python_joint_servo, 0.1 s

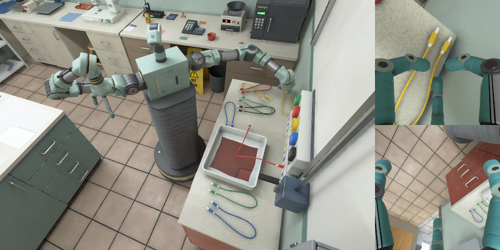R joints 166 69 -111 123 -106 158 118, 218 -343 441, 0 0 -100, 57 82 0, 142, tips 0 -82 147, 71 41 147, -71 41 147. L joints 49 85 -65 66 85 -90 -57, 299 825 80, -16 53 -83, -25 79 56, 26, tips 0 21 133, 18 -10 133, -18 -10 133. Torso joints 435. Base. Camera 1023 -222 1132, -58 19 -79, 41 91 -8
right.servo_j([2.901, 1.202, -1.931, 2.147, -1.856, 2.760, 2.065])
right.gripper.move(0.142)
right.move_thumb(0.000, -0.082, 0.147)
right.move_index(0.071, 0.041, 0.147)
right.move_middle(-0.071, 0.041, 0.147)
left.servo_j([0.853, 1.481, -1.127, 1.152, 1.477, -1.566, -0.993])
left.gripper.move(0.026)
left.move_thumb(0.000, 0.021, 0.133)
left.move_index(0.018, -0.010, 0.133)
left.move_middle(-0.018, -0.010, 0.133)
torso.move(0.435)
base.move(0.000, 0.000, 0.000)

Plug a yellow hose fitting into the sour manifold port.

right.servo_j([2.902, 1.202, -1.932, 2.147, -1.857, 2.761, 2.064])
left.servo_j([0.809, 1.423, -1.145, 0.961, 1.454, -1.464, -1.046])
left.move_index(0.019, -0.011, 0.133)
left.move_middle(-0.018, -0.010, 0.132)
